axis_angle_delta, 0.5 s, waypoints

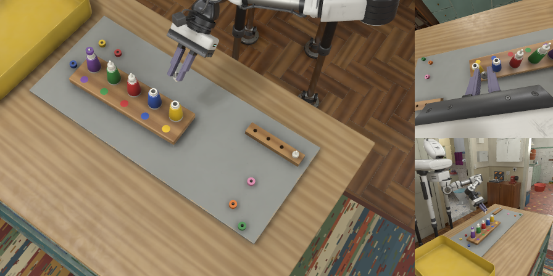R 717 -223 147, 70 -26 -66, -35 -94 0, 15. Camera 1439 16 1319, -44 -10 -90, -24 97 1

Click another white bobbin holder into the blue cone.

position: -0.8 -3.3 0.8; rotation: -0.23 0.03 -0.97 0.5; gripper: 0.0
